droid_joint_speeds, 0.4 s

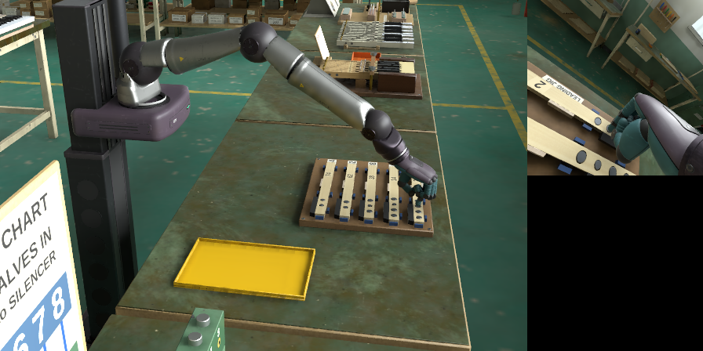R joints 11 76 0 44 19 23 -27, 810 -114 863, 4 0 -100, 100 0 4, 0, tips 21 44 80, 17 46 124, 6 43 75, -10 40 66, -22 39 59. Torso joints 739. Base. Camera 697 -1621 1621, -17 89 -42, 98 18 0

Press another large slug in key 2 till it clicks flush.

[0.01, -0.08, -0.06, -0.14, -0.02, 0.23, 0.07, 1.00, 0.000, 0.000, 0.000, 0.000, 0.000, 0.000, 0.000, 0.000, 0.000, 0.000, 0.000, 0.000, 0.000, 0.000, 0.000, -0.002, 0.000, 0.000, 0.000]
